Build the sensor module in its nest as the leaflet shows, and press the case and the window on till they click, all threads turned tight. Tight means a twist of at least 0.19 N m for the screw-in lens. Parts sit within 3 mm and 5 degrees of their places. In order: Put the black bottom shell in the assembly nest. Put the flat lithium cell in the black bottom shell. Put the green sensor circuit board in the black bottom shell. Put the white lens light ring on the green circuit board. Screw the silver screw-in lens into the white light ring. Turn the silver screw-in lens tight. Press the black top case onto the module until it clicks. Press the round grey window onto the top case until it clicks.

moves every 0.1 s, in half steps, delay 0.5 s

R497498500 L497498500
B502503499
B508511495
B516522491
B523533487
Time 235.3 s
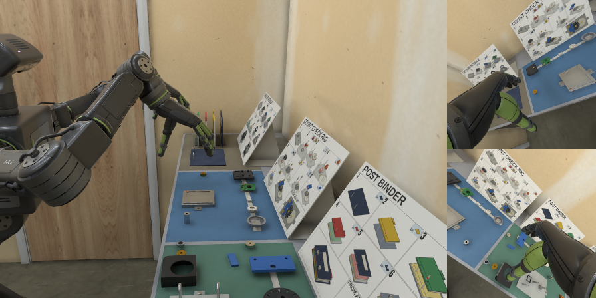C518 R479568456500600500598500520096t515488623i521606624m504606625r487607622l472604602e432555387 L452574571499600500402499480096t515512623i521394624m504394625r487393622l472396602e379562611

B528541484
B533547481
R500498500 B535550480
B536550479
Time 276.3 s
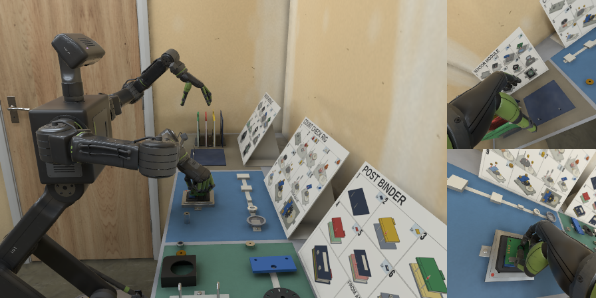C518 R483631528503599512596501472005t517533606i518560608m506545563r490543556l478542551e462573454 L470574637500600500400500493096t515512623i521394624m504394625r487393622l472396602e392567669

hold
R499500498
hold
hold
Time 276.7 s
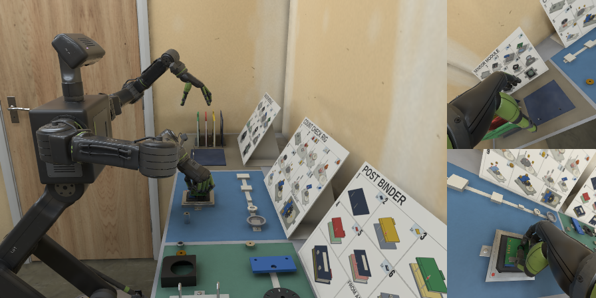C518 R483632529503599512596501472005t518533606i518560608m506545563r490543556l478542551e462573454 L470574637500600500400500493096t515512623i521394624m504394625r487393622l472396602e392567669

Rt500502499i501496498
Rt500500501i500499500
Rt500498500i500502500
Rt500495501i499505500
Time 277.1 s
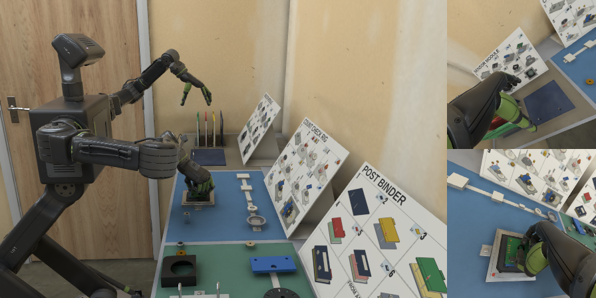C518 R483633528503599512596501473005t517533606i518560608m506545563r490543556l478542551e462573454 L470574637500600500400500493096t515512623i521394624m504394625r487393622l472396602e392567669

Rt500494500i499507500m500499503r500499502l500499501
Rt500497500m500499507r501497503l501498505
Ri500502499m500498507r500498506l500499503
Rm500499507r500499504l501498503
Rr500500503l501498503
Rm500501503r500500502
Rr500500502l500500502
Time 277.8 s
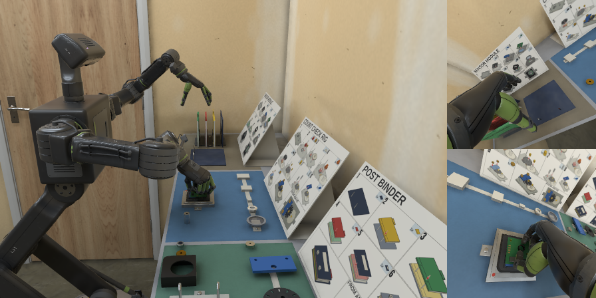C518 R483633529503599512596501473011t517528607i517564608m506545563r490542556l478542551e462574454 L470574637500600500400500493096t515512623i521394624m504394625r487393622l472396602e392567669

Rr500500502l500500502
R499488498m500500501r500500502
R499474498497500500500r500500502
R499460498490500504500
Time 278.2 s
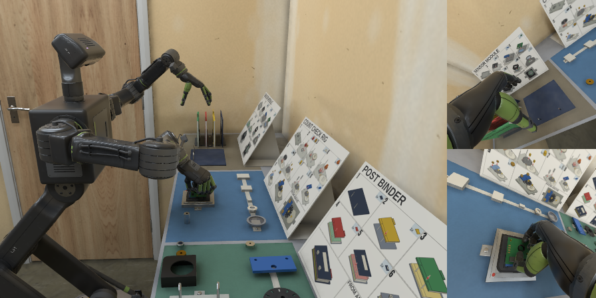C518 R483633529503599512596501473012t517528607i517566607m506543572r490540562l479539556e462574454 L470574637500600500400500493096t515512623i521394624m504394625r487393622l472396602e392567669

R498450501481500506500
R500456503481500503500
R498478501
hold
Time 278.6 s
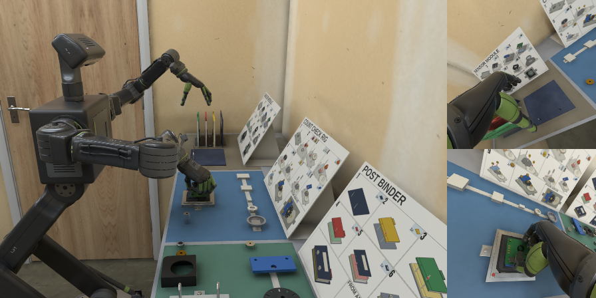C518 R483631529503599511596501473013t517527607i517566607m506544574r490540565l479538559e462573454 L470574637500600500400500493096t515512623i521394624m504394625r487393622l472396602e392567669

hold
hold
hold
hold
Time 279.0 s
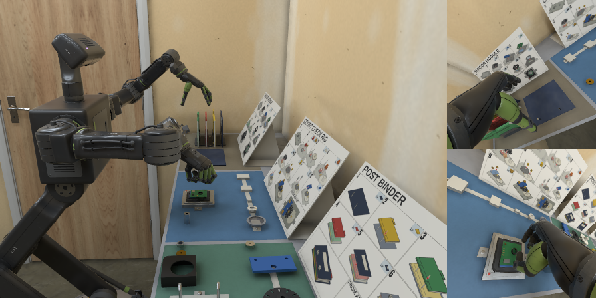C518 R483623529500600500596500473013t517527607i517566607m506544574r490540566l479538559e463566459 L470574637500600500400500493096t515512623i521394624m504394625r487393622l472396602e392567669

hold
hold
hold
R516498488500496500500t499490501i499509500
R540498479500492500500
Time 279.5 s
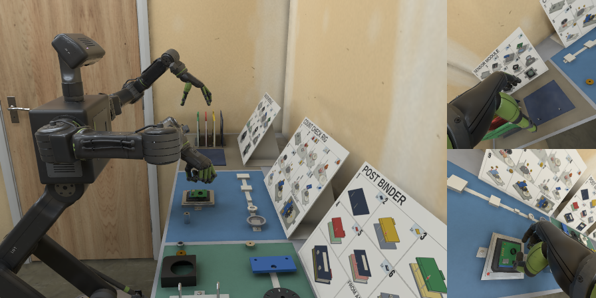C518 R483623529500600500596500473013t517527607i517566607m506544574r490540566l479538559e464566459 L470574637500600500400500493096t515512623i521394624m504394625r487393622l472396602e392567669

R563500466500486500500t499493500
R579500460500482500500
R588498455500480500500t500500499
R591496455502478499500
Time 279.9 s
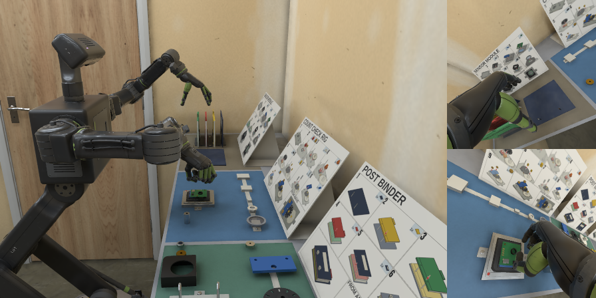C518 R483623529500600500596500473013t517527607i517567607m506544574r490540566l479538559e464566459 L470574637500600500400500493096t515512623i521394624m504394625r487393622l472396602e392567669

R591498455502478499500
R588500455502478499500
R582506458502480499500
R574516463502484499500
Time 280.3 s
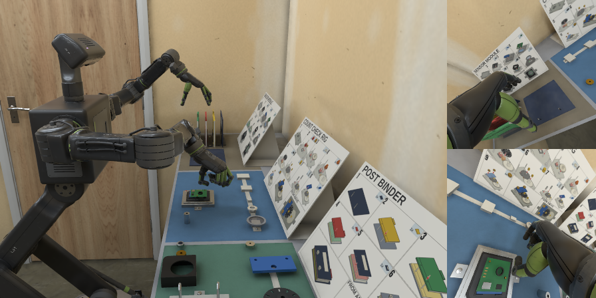C518 R498623522500600499599500484026t516518607i516575607m506544574r490540566l479538559e461566451 L470574637500600500400500493096t515512623i521394624m504394625r487393622l472396602e392567669

R547532475502490499500
R519540489
R503526497500498497500
hold
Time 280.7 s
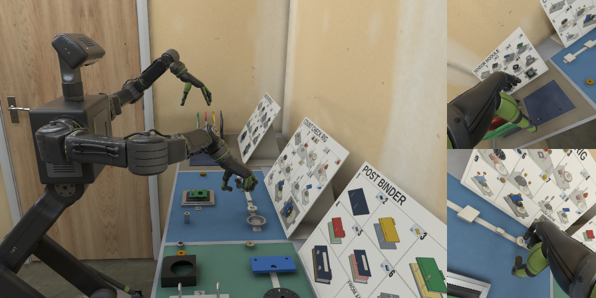C518 R518623512500600500600500500026t517518606i516575607m506544574r490540566l479538559e458567444 L470574637500600500400500493096t515512623i521394624m504394625r487393622l472396602e392567669

R496498498500500500500
hold
R499498498
hold
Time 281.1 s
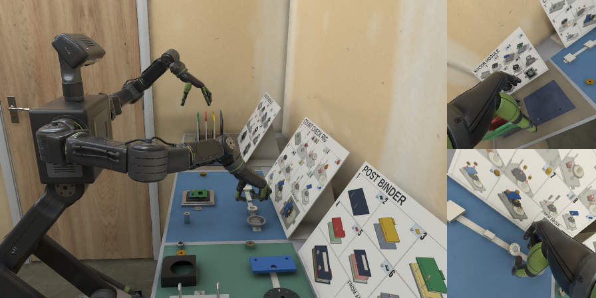C518 R527630508499600500600501507026t517518606i516575607m506544574r490540566l479538559e458571444 L470574637500600500400500493096t515512623i521394624m504394625r487393622l472396602e392568669

hold
R500512500
R500526503
R500532503
R498526501
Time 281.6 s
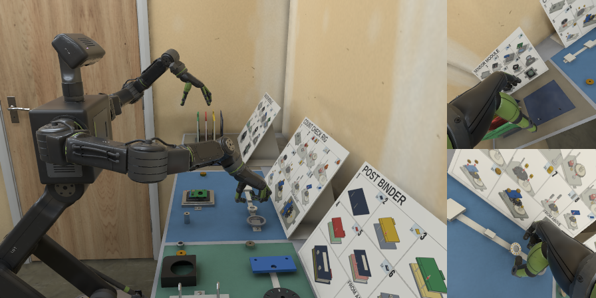C518 R527631508500600500600500507026t517518606i516575607m506544574r490540566l479538559e458572444 L470574637500600500400500493096t515512623i521394624m504394625r487393622l472396602e392567669

R499514498
hold
hold
Rt500505500i500495500
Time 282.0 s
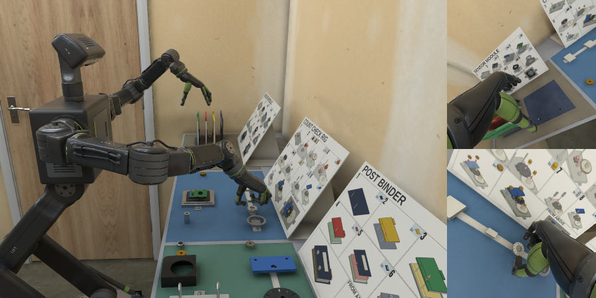C518 R527635509500600500600500507026t517518606i516575607m506544574r490540566l479538559e458573445 L470574637500600500400500493096t515512623i521394624m504394625r487393622l472396602e392567669

hold
Ri500495500
Ri500495500
Ri500495500
Rt501502500i501495500
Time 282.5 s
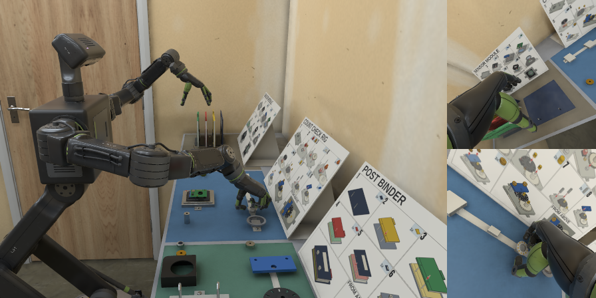C518 R527638509500600500600500507026t517518606i516575607m506544574r490540566l479538559e458575445 L470574637500600500400500493096t515512623i521394624m504394625r487393622l472396602e392567669

Rt500500499i500499499
Rt500501499m500500497r500501498l500501499
Rt500503499i500498499r500500497l501501498
Rm500500497r500500497l501500498
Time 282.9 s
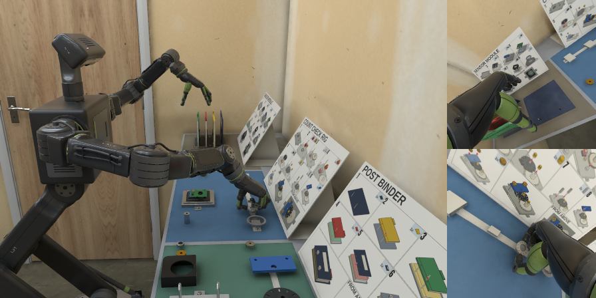C518 R527637509500600500600500507018t517523607i517569608m506544574r490540566l479538559e458575445 L470574637500600500400500493096t515512623i521394624m504394625r487393622l472396602e392567669

Rm500500497r500500497l500500498
Ri500497500m500500497r500501498l500501498
Rt500501500
Ri500498500r500501499
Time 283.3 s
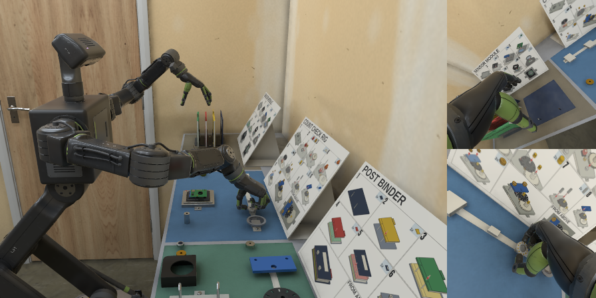C518 R527637509500600500600500507017t517523606i517567607m506544574r490540565l479539559e458575445 L470574637500600500400500493096t515512623i521394624m504394625r487393622l472396602e392567669

Rt500502500i500498499
hold
hold
R497488497i500497500
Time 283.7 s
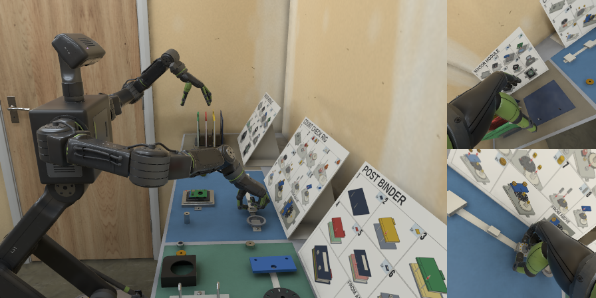C518 R527637509500600500600500507013t517526606i518565607m506544569r490540562l479540556e458575445 L470574637500600500400500493096t515512623i521394624m504394625r487393622l472396602e392567669

R499474498
R499452498t500502499
R491436502
R468440512
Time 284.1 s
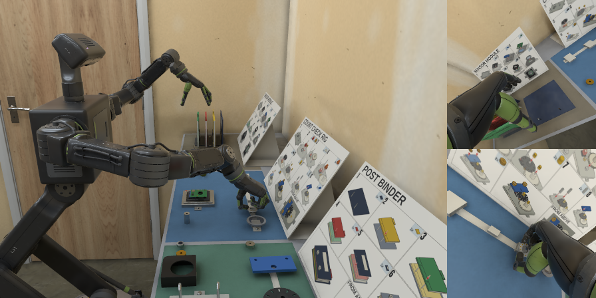C518 R527637509500600500600500507012t517527606i518564607m506544568r490541561l479540555e458575445 L470574637500600500400500493096t515512623i521394624m504394625r487393622l472396602e392567669

R439456524
R417476532
R408490537
R405498540
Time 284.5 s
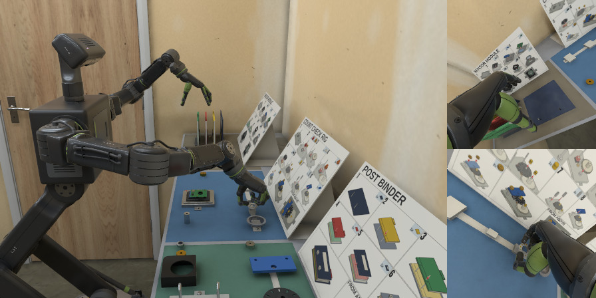C518 R527632509500600500600500507011t517527606i518564608m506544568r490541561l479540555e458572445 L470574637500600500400500493096t515512623i521394624m504394625r487393622l472396602e392568669

R405500540
R402500540
R407500539e513490524
R424510532
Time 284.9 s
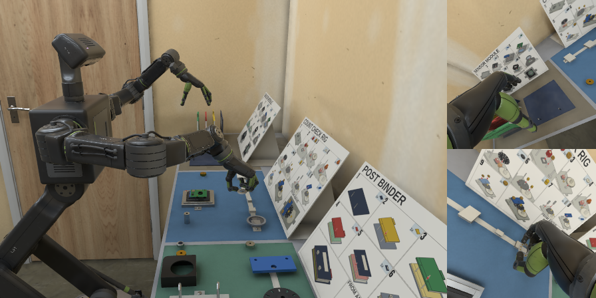C518 R516623514500600500600500507011t517528606i518564608m506544568r490541561l479540555e457568443 L470574637500600500400500493096t515512623i521394624m504394625r487393622l472396602e392567669

R446522520
R469532511
R487534503
R494524500
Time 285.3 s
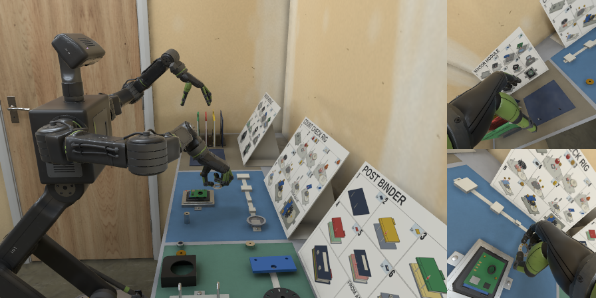C518 R495623523500600500600500507011t517528606i518564608m506544568r490541561l479540555e458567445 L470574637500600500400500493096t515512623i521394624m504394625r487393622l472396602e392567669

hold
hold
hold
R500502506498500501500
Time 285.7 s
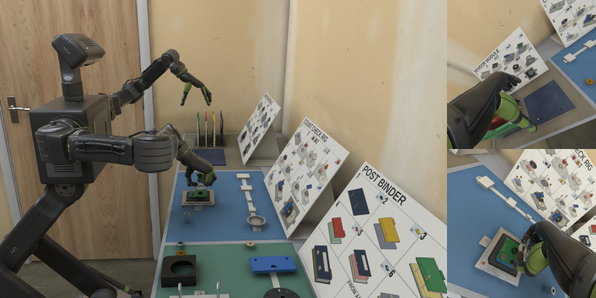C518 R483627528500600500600500507011t517528606i518564608m506544568r490541561l479540555e460568450 L470574637500600500400500493096t515512623i521394624m504394625r487393622l472396602e392567669

R499506514495500504500
R498506510
hold
hold
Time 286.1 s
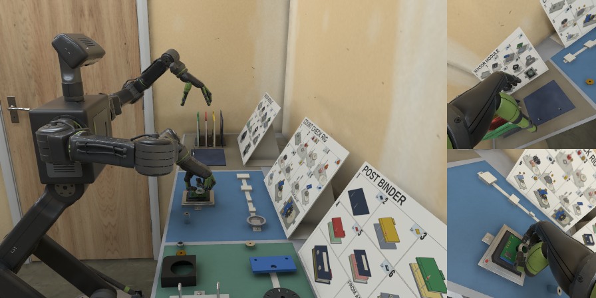C518 R483630528500600500600500507011t517528606i518564608m506544568r490541561l479540555e461570450 L470574637500600500400500493096t515512623i521394624m504394625r487393622l472396602e392567669

hold
hold
R499500498
R500504500
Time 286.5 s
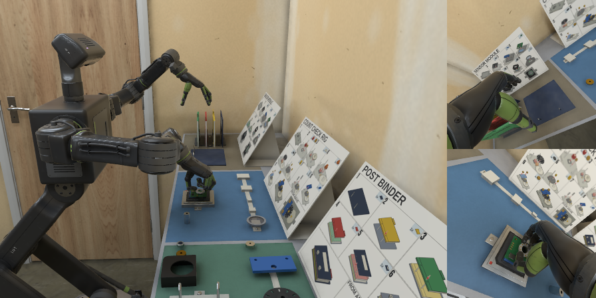C518 R483632530498600498600502507011t517528606i518564608m506544568r490541561l479540555e462570453 L470574637500600500400500493096t515512623i521394624m504394625r487393622l472396602e392567669

R497506500
R497506500
hold
R497502497
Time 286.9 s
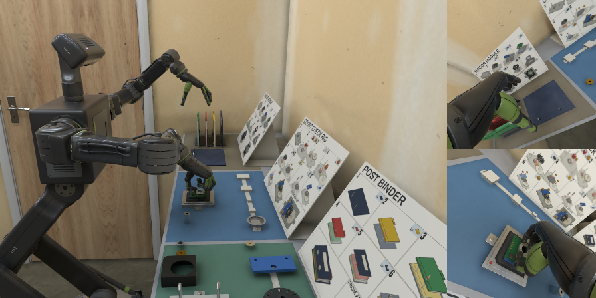C518 R483632530498600498600502507011t517528606i518564608m506544568r490541561l479540555e462570453 L470574637500600500400500493096t515512623i521394624m504394625r487393622l472396602e392567669

Rt500500501i501497498
hold
Rt500500501
R499502498499500498500t500500499i500499500
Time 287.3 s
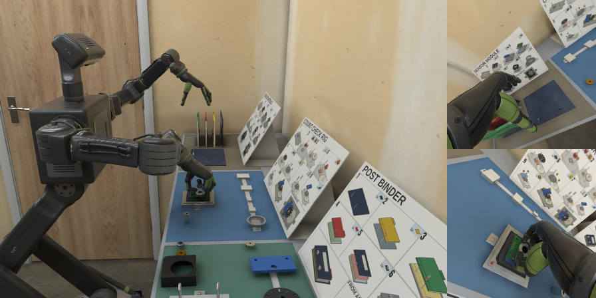C518 R483633531498600498600502507011t517528606i518564608m506544568r490541561l479540555e462571453 L470574637500600500400500493096t515512623i521394624m504394625r487393622l472396602e392567669

Rt500499500i499501501
Rt500497500i499504501
R497502497t499494501i499505500
R497502497t498489501i499511499m500500503r500500502l500500502
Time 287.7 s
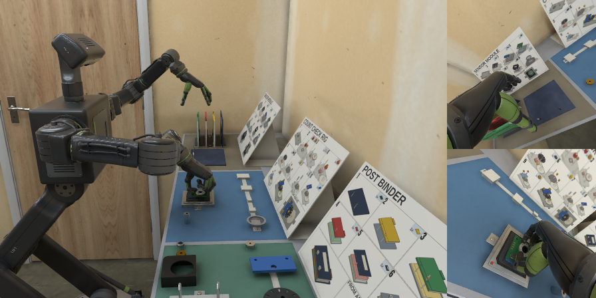C518 R483633531498600498600502507010t517528606i518564607m506544568r490541561l479540555e462571453 L470574637500600500400500493096t515512623i521394624m504394625r487393622l472396602e392567669

Rt498488501i499512499m500500504l500499503
Rt500490501i499510500m500500504
Ri500503500m500500503r500500502
Ri500498501l500500501
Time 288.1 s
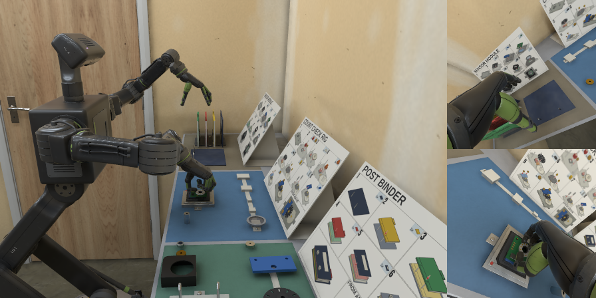C518 R483633531499600497600502507012t517527606i517565608m506544568r490541561l479540555e462571454 L470574637500600500400500493096t515512623i521394624m504394625r487393622l472396602e392567669

Ri500496501r500500502l500500501
Rt502497499i500497500
R496502498t502498500r500499501
R496488498r500499501
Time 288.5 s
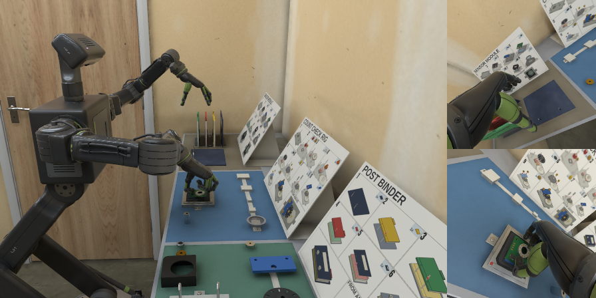C518 R483633531499600497600502507028t515517606i516578607m506544572r490541563l479539558e462571454 L470574637500600500400500493096t515512623i521394624m504394625r487393622l472396602e392567669

R496470498502500499500t502499499
R499454498503500497500t501503499
R499450496505500496500t500504499
R499466496t500503499
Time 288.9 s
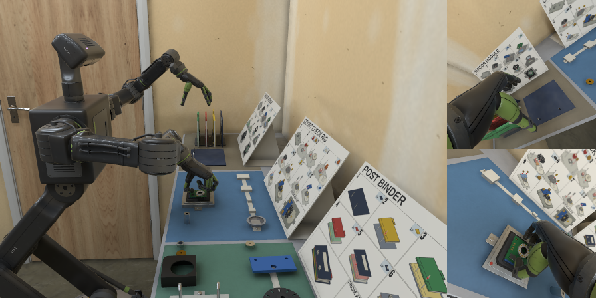C518 R483633530498600497600502507029t515515607i516575608m506543574r490541565l478539559e462571454 L470574637500600500400500493096t515512623i521394624m504394625r487393622l472396602e392567669

hold
Rt499501500
Rt499501500
hold
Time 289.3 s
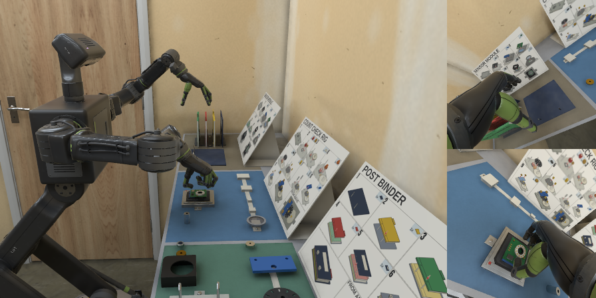C518 R483627531499600498600501507028t517516607i516575607m506543574r490540566l478539559e462568453 L470574637500600500400500493096t515512623i521394624m504394625r487393622l472396602e392567669

Rt501499504i499503506
Rt502491513i498513515
Rt501480517i499524516
Rt498473511i500525508
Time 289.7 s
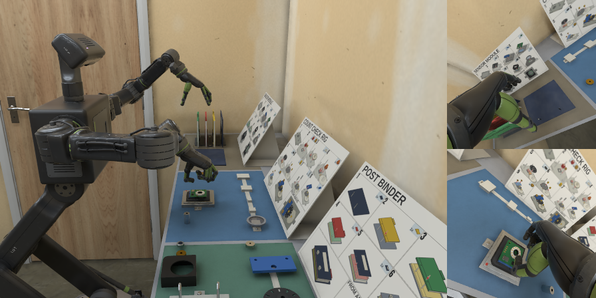C518 R483623530500600500600500507025t516519606i516575607m506543574r490540566l478539559e461566452 L470574637500600500400500493096t515512623i521394624m504394625r487393622l472396602e392567669

Rt498479504
hold
Rt499496499
hold
hold
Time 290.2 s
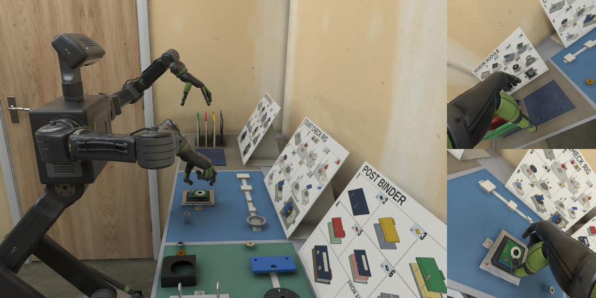C518 R483623530500600500600500507042t518509619i514590623m506543574r490540566l478539559e461566452 L470574637500600500400500493096t515512623i521394624m504394625r487393622l472396602e392567669

hold
R494498478500498500500t500517502i500483502
R492498457500496500500
R490498437502494499500t500515501i500486501
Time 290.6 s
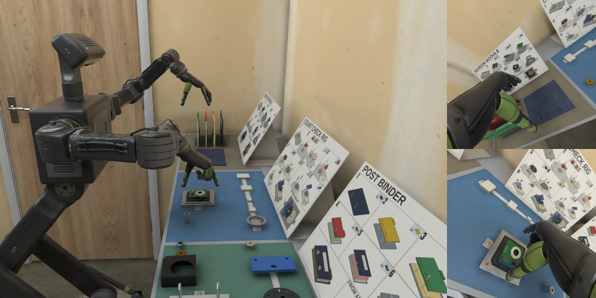C518 R483623530500600500600500507071t516489623i515605624m506543574r490540566l478539559e461566452 L470574637500600500400500493096t515512623i521394624m504394625r487393622l472396602e392567669

R491498426501492502500t500511500i500490500
R490498421501492502500t500512500i500490500
R488498423500492500500t500513500i500491500
R488498423500492500500t500510500i500489500
